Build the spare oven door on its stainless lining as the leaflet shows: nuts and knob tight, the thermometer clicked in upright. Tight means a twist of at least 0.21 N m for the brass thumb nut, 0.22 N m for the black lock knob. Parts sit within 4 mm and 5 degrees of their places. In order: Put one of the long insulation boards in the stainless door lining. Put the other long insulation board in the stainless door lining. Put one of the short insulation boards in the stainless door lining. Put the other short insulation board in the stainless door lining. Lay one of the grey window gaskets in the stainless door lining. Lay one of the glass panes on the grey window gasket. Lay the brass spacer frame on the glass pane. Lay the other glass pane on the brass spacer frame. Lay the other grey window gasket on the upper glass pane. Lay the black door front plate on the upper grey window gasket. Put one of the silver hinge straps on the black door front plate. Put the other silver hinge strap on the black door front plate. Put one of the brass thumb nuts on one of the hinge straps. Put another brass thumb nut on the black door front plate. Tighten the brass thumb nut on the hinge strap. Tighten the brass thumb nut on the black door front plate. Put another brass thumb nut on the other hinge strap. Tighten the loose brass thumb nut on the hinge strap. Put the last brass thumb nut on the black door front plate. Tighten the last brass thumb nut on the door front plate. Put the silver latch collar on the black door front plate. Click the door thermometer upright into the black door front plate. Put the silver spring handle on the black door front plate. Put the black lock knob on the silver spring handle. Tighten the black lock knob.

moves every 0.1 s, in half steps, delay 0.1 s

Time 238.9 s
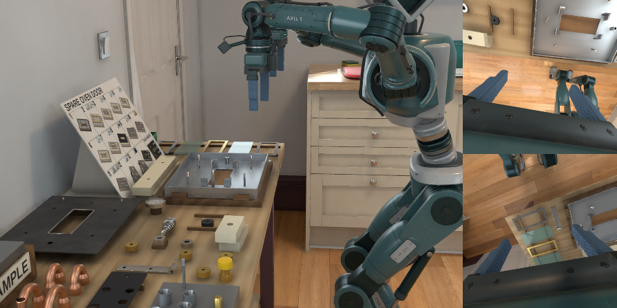C516 R532571718501600500474500403110e566545779 L514575619500600499525501597110e579527581

hold
R500494500 L500494500
R500480500e500480500 L500480500e500482500
R500464500e500464500 L500464500e500464500
R500456500e500456500 L500456500e500454500
R500464500e500462502 L500462500e500458500
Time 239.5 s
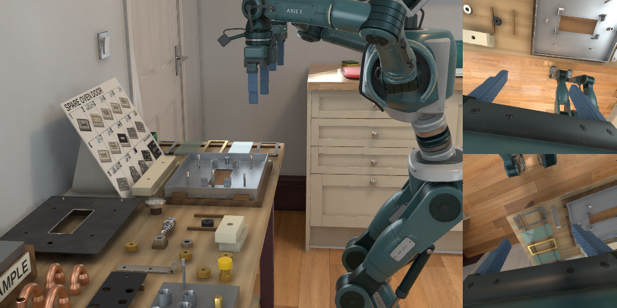C516 R532566718500600500474500403110e566541779 L514570619500600499525501597110e579523581

R500476500e500474502 L500474500e500472500
L500492500
hold
hold
hold
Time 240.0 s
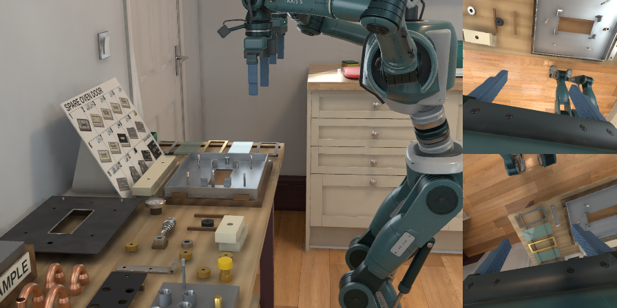C516 R532562718501600500474500403110e566536779 L514566619500600499525501597110e579517581

hold
B501501500
B503504502
B505508504
B509513506
B512518507
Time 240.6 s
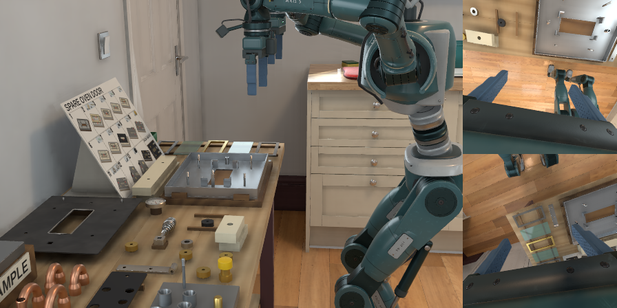C516 R530562716500600500475500403110e564536777 L513565616500600499525501597110e578517579

B515523509
B518527511
B520530513
B522533515
B523535516
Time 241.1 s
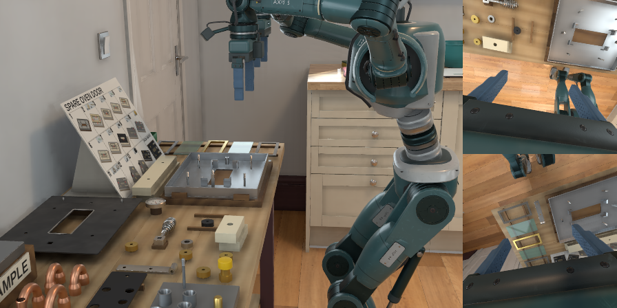C516 R519561703500600500478500402110e550536765 L505565603500600499521501598110e572517568

B525537516
B525538516
B526539517
B526540517
B526539517
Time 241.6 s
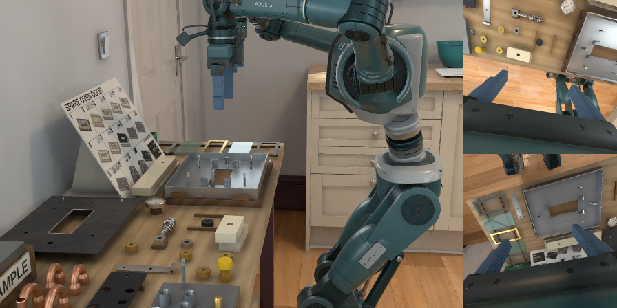C516 R501562681501600500484500401110e529536744 L494565580500600499515501599110e562517549

B525538516
B524536515
B522533514
B520530513
B518527512
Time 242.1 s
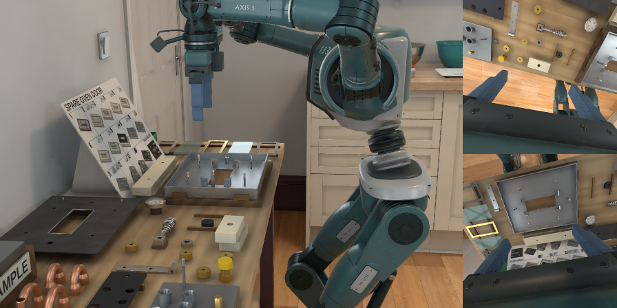C516 R484562655501600500490500401110e509536722 L482566554500600500509500600110e553517529

B515523510
B512519508
B510514506
B507509504
B503505502
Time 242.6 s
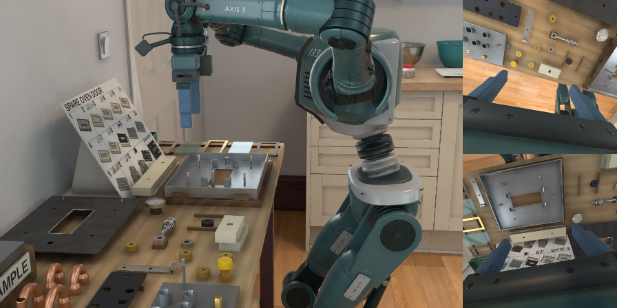C516 R476562642501600500493500400110e498536709 L478565541500600500506500600110e549517517

hold
hold
hold
hold
hold
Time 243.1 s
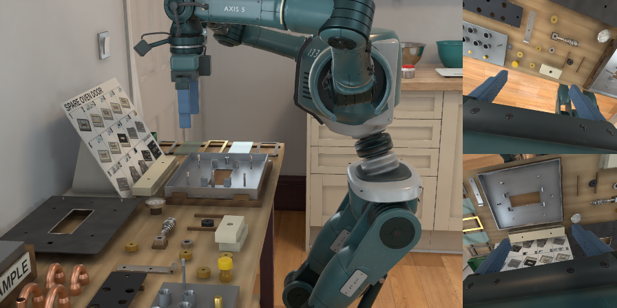C516 R476561642501600500493500400110e497536707 L478565541500600499506501600110e549517516

hold
E496499
E476497
E446494
E419491
E410490
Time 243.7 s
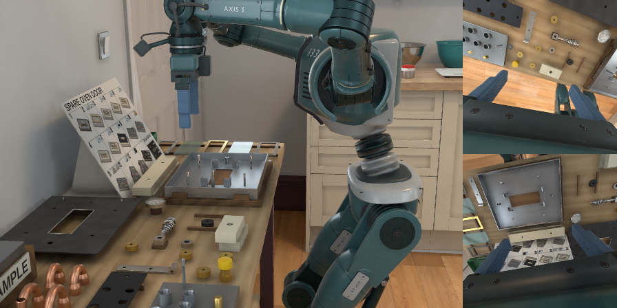C516 R476562641501600500493500400110e497536707 L478565540500600499506501600110e549517516

E424491
hold
hold
hold
hold
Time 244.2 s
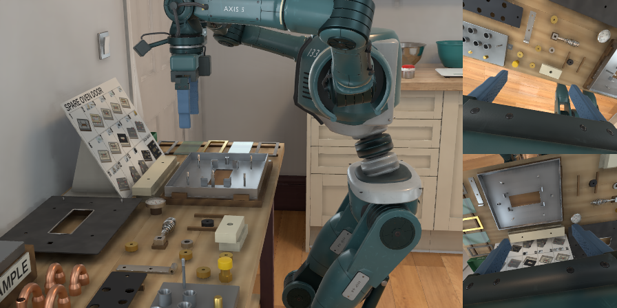C516 R476562641501600500493500400110e497536707 L478565540500600499506501600110e549517516

hold
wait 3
L502504498500496500500
L508510494500490498500
L513520487500480498500
L517530485498472498500e511526483
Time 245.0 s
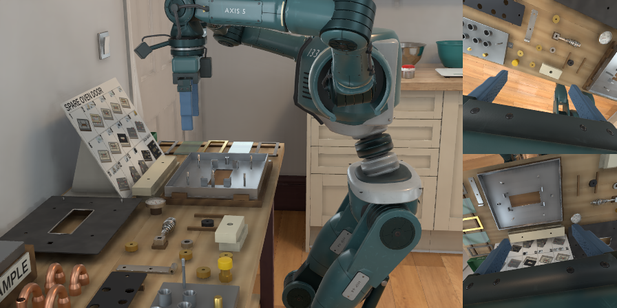C516 R476562641501600500493500400110e497536707 L479567540501600499501501600110e549518515

L521538483498464498500e513534479
L525546482498458496500e515540479
L529552486498452496500e517548477
L532558492498448496500e515554477
L530562498498446496500e513554479
